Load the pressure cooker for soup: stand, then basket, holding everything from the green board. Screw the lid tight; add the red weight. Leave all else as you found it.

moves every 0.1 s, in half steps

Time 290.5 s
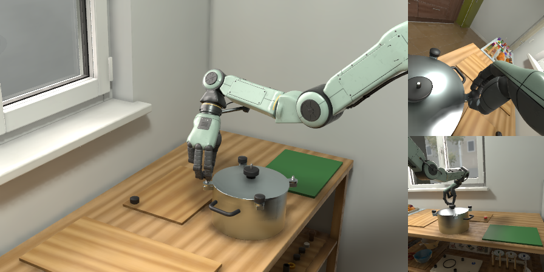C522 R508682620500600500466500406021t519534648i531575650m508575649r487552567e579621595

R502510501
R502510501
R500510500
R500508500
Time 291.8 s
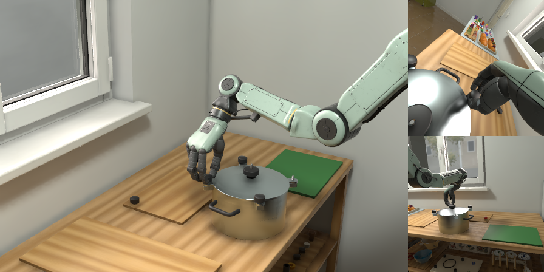C522 R508684620501600500426501433022t519534648i531575650m508575649r487552567e591632587

R499502502502576501500
R502502501502576501500
R502500501502574501500
R501500503502572501500
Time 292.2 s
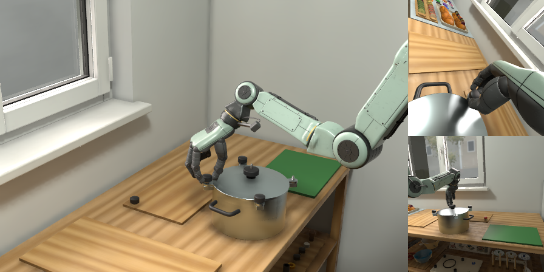C522 R508684620501600500401501484021t519534648i531575650m508575649r487552567e602641575

R501500503502568501500
R501500503502564501500
R502500501502562501500
R502500501500562500500
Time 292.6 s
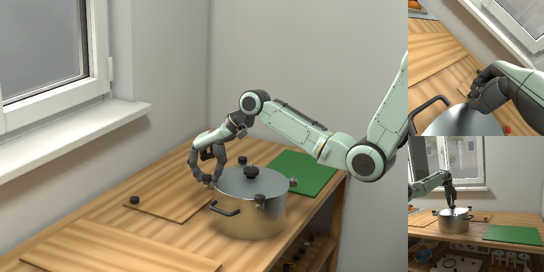C522 R508684620500600500406500534022t519534648i531575650m508575649r487552567e608645567

R501500503501562498500
R501500503501560498500
R502500501500560500500
R502500501500562500500
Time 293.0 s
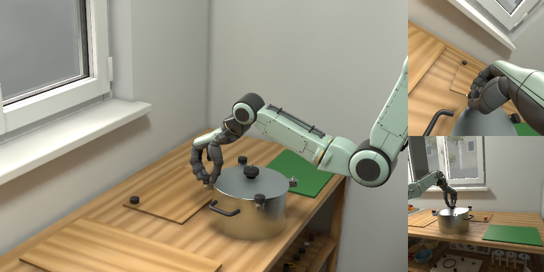C522 R508684620500600500432500573021t519534649i531575650m508575649r487552567e607645563

R502500501501564498500
R502500501501566498500
R504500502501570498500
R504500502501572498500
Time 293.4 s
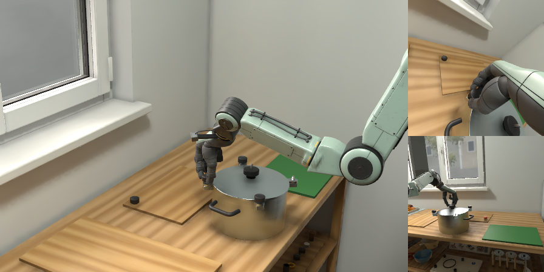C522 R508684620500600500476500597021t520534649i531575650m508574649r487552567e599643562

R502500501500574500500
R502500501498576499500t500510497m500497499
R502500501498576499500
R502500501499576497500
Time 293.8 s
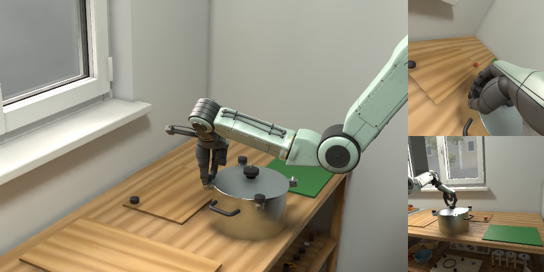C522 R508684620499600500533500594021t519534648i531574650m508574649r487552567e584636564

R503500499499576497500
R503498499498570499500
R503498499500542500500
R503498499500514500500
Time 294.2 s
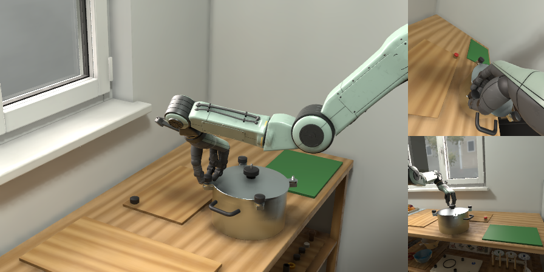C522 R508685620500600501573499569021t519534648i531574650m508574649r487552567e571626569

hold
hold
R500500500497496501500t500508499i499496499m500498500
R499500497497492501500t500503500i500499500m500499500
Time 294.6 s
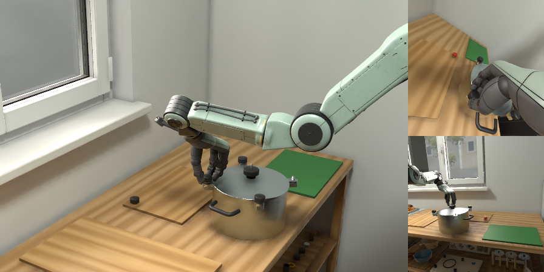C522 R508685620500600500573499568022t519533648i531574650m508574649r487552567e571626569

R499498497500488500500t500499500i500501500m500501500
R499500497500482500500
R499500497499464502500t500499499m500501499
R498500499499444502500t500499500i500501500m500501500
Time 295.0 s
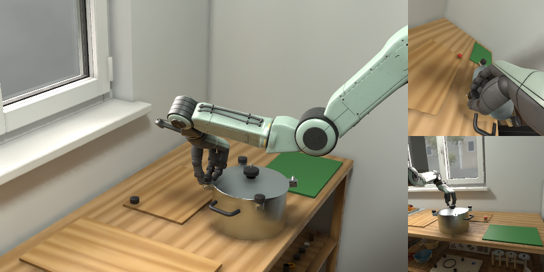C522 R508684620501600500561500579025t520532648i531576650m508575649r487552567e575629567

R500500500500430500500t500497500i500502500m500503500
R500500500502424501500i500502499m500504500
R500500500501422503500t500499500i500502500
R502500501499422502500t500501500i500502500m500503500r500499502
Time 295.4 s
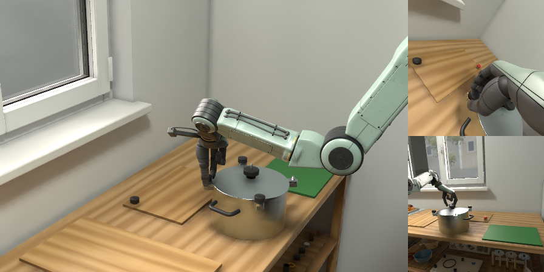C522 R508684620501600500510500600030t519530648i531579650m508579649r487552567e590639563

R502500501499424502500i500502500r500498505
R501500498501426503500i500502500r500497507
R502500501501430503500r500498508
R502500501499436502500r500499507
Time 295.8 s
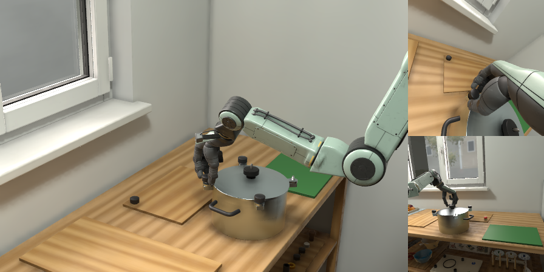C522 R509684620501600500454500589031t520531648i531581650m508581649r487549574e603645562

R500500500499438502500
R499502502499438502500
R501500503499440502500m500501500r500500501
R502500501500440500500
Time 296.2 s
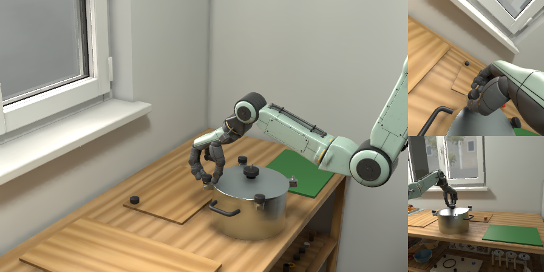C522 R509684620500600500419500558031t520531648i531581650m508581649r487548579e608646564

R500500500500440500500r500500501
R499500502499440502500
R501500503497438501500
R501500503498434499500
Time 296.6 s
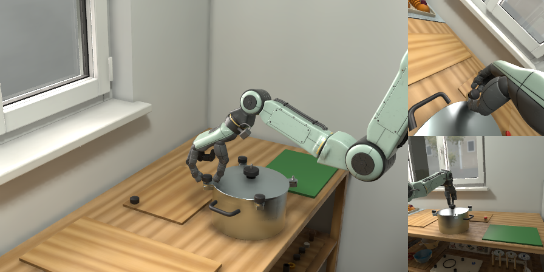C522 R509684620500600500401500515032t520531648i531581650m508582649r487548580e607644569

R499500502500430500500
R500500500498428499500
R499500502498426499500
R499500502498422499500
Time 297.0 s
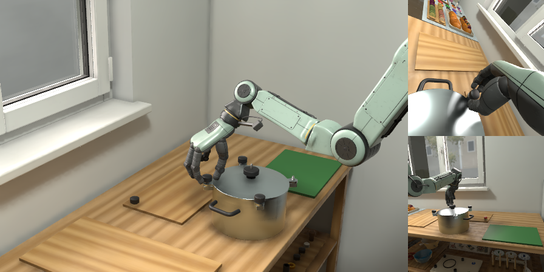C522 R509684620500600501408500461032t520531648i531581650m508582649r487548580e598639580

R499500502499420497500
R499500502499420497500
R500498500498424499500
R500498500500426500500
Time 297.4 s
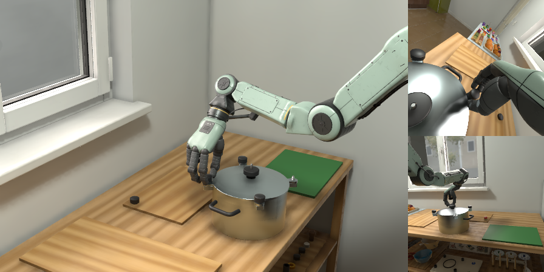C522 R509685621500600500446500416032t520531648i531581650m508582649r487548580e585627592

R500498500501430498500
R500498500501436498500
R498498499501442498500
R498498499499460497500
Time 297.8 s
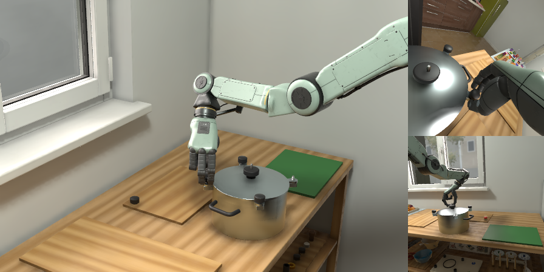C522 R508684621500600500494500400032t520531648i531581650m508582649r487548580e571612599

R500498500500484500500
hold
hold
R500500500500504500500
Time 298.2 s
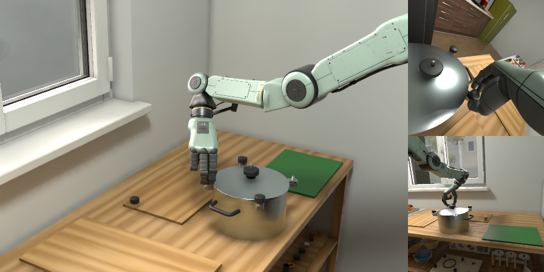C522 R509684621500600500501500400032t520531648i531581650m508582649r487548580e569609599

R500502500501506498500t500503500i500496500m500497500
R500502500501508498500t500504500m500496500
R500500500500510500500t500504500i500495500
R502498501499518502500t500504500i500495500m501496500
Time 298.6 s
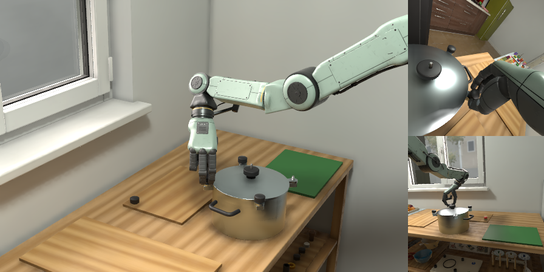C522 R508684621500600500495500400025t520534648i531578650m508578649r487548580e571611599

R502498501499530502500t500499500i500501500m501496500
R502500501500548500500i499499500m500501500
R500500500500562500500t501504499i499497499m500499499r500500499
R500500500500570500500t501508499i499495499m499497499r500500497
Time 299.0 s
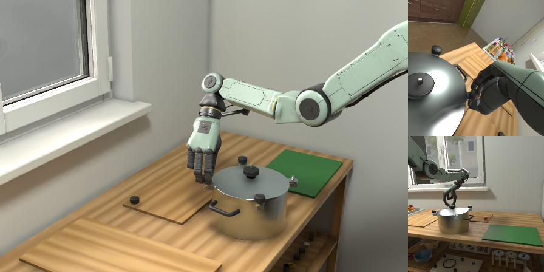C522 R508684620500600500461500408025t519534648i531577650m508578650r487548580e580622595

R502500501500574500500t501510498i499494499m500495499r500500496
R500500500499576502500m500495498
R500502500501576503500t501509498i499493498m500494498r500500497
R500500500502576501500r500500497
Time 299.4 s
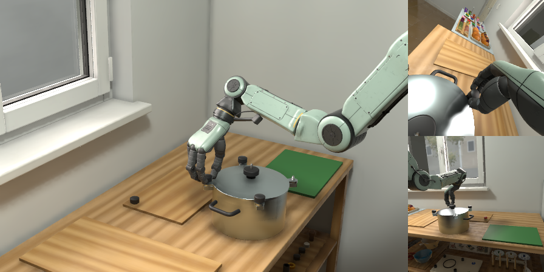C522 R509684620500600500417500444022t520536648i531576650m509577650r487548575e594635584

R500500500500576500500r500500497
R500500500500572500500r500500497
R500500500500570500500r500501497
R500500500502568501500
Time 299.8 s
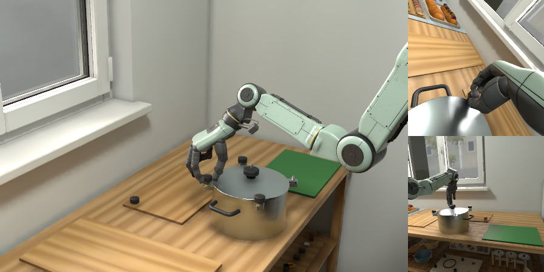C522 R509684620501600500400501497022t520536649i531575650m508577650r487549571e604642573

R500500500502564501500r500501497
R500500500500562500500
R500500500500562500500
R500500500500560500500i499495499r499502499
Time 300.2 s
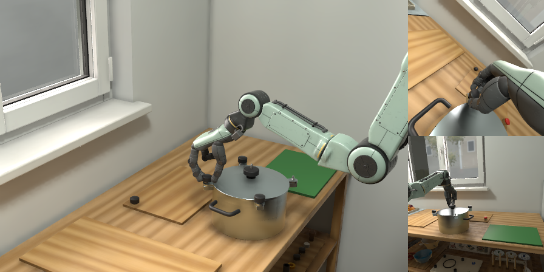C522 R509684620500600500410500544022t520535649i531575650m508577650r487550569e608645565

R500500500502560501500
R500500500502560501500
R500500500500562500500
R500500500500564500500
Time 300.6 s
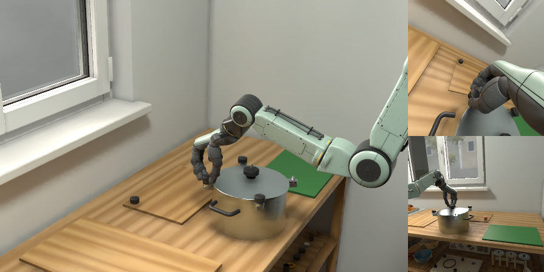C522 R508684620500600500440500580022t520535649i531575650m508577650r486552568e606645562

R500500500501566498500
R500500500499570497500
R499500502498572499500
R499500502500574500500
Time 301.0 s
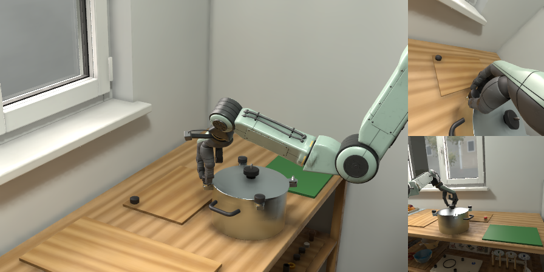C522 R508684620500600500488500599022t519535649i531575650m508577650r486552568e596642562

R500500500501576498500
R500500500501576498500
R499500502500576500500
R500500500498576499500
